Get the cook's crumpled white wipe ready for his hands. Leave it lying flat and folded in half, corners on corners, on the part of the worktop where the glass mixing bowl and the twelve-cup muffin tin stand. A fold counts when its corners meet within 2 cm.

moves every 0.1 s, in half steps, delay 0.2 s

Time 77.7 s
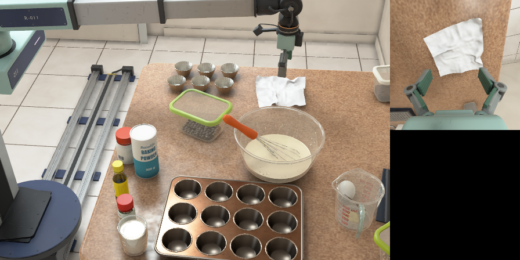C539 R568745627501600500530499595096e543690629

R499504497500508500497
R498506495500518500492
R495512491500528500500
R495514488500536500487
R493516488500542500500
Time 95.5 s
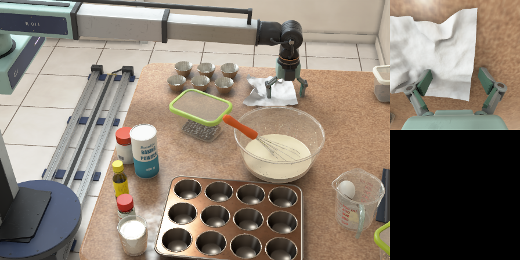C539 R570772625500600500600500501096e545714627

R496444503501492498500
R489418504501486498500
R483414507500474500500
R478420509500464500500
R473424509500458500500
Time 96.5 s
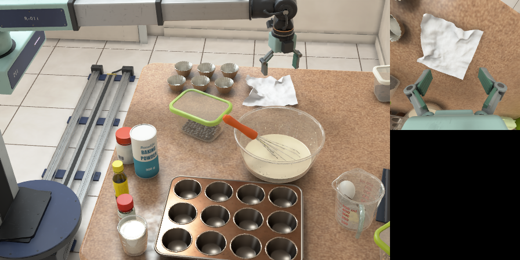C539 R564749627500600500595500532096e539693629

hold
R500500500
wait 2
R495504497500492500497
R488508496500480500491
R482512496500468500500
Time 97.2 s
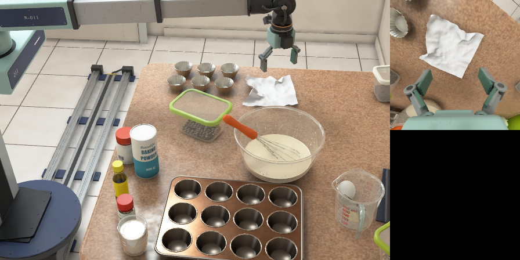C539 R563745627500600500592500538096e538690629

R478514496500460500495
R474516494500456500500
R472516493500454500495
R471516495500454500500
R471516495500454500495
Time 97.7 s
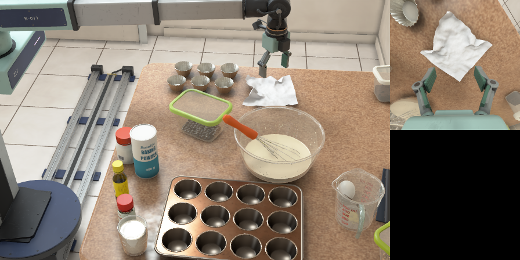C539 R559748626500600500579500561079e534692629

R471516495500454500500
R472516493500454500495
R474516494500454500500
R474516494500454500495
R472516493500452500500
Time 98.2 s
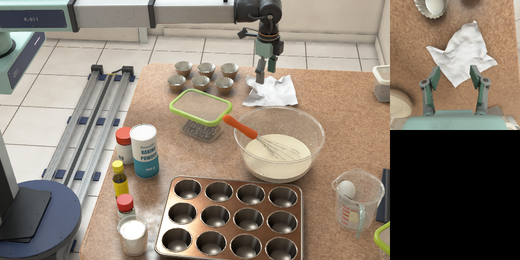C539 R553751625500600501554500584066e528695628

R472518493500452500495
R474518494500454500500
R478522496500458500500
R484532496500468500500
R488546496500480500500
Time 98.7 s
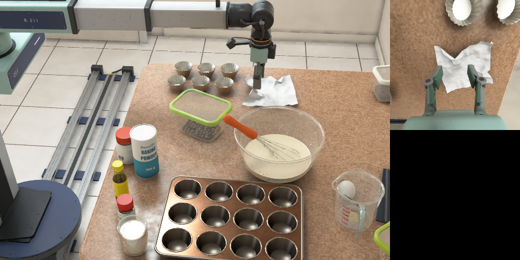C539 R547755624500600501521500598055e523698626

R492556498
R496558500500498500505
R497554501
R500546500500500500514
R500532500
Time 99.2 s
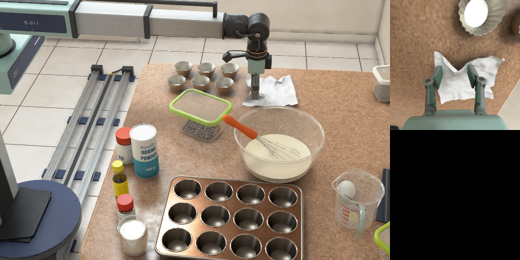C539 R545764623500600501509499600055e520707626

R500516500500500500509
R500510500
R502508501500500500509
R500508500
R500508500500500500508
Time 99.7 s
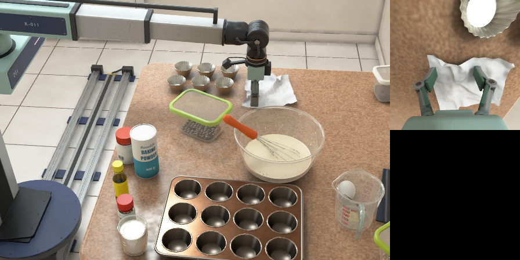C539 R545771623500600500509500600082e520712626

R500510500
R500512500
R500496500
R502478501
R507450504
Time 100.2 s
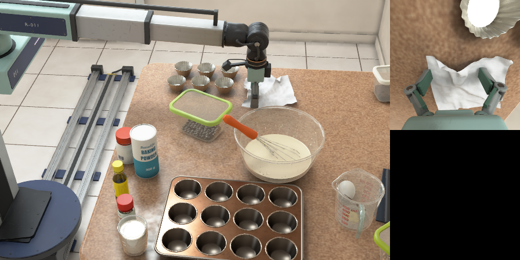C539 R545772623500600500509500600096e520714626

R516424508
R533412514
R548410520
R554412522
R551420523
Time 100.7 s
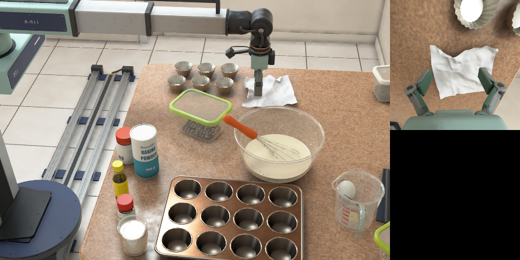C539 R547761624500600500509500600096e522704627

R542434519
R533454514
R519472507
hold
hold
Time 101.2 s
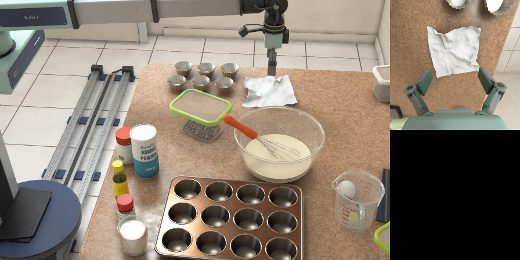C539 R558745629500600500509500600096e533690631

hold
R499504497500510500500
R496508494500520500494
R495512488500532500500
R494514486500540500489
R493514483500544500500
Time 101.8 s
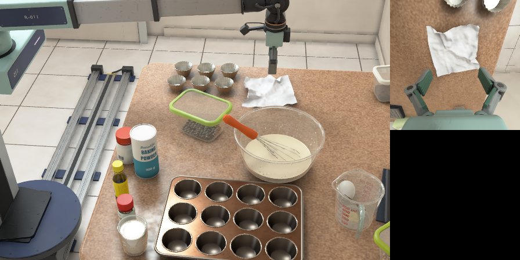C539 R558744629500600500514500599096e533689631

R493514483500546500496
R493516483500546500500
R492516485500546500496
R492516485500546500500
R493514483500546500496
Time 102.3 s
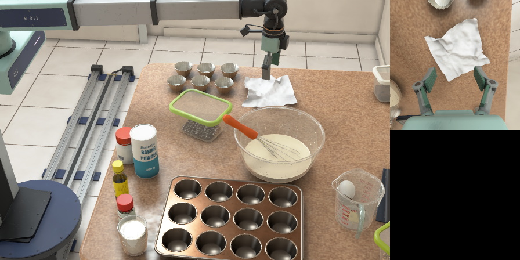C539 R557747625500600500545500589080e532692628

R493514483500546500500
R493514483500546500496
R493516483500546500500
R493516483500546500496
R493516483500546500500
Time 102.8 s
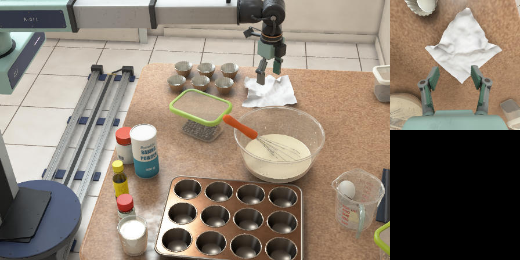C539 R555751622500600500573500569068e530695625

R493516483500546500496
R493516483500546500500
R493516483500546500496
R491514482500546500500
R490514484500546500496
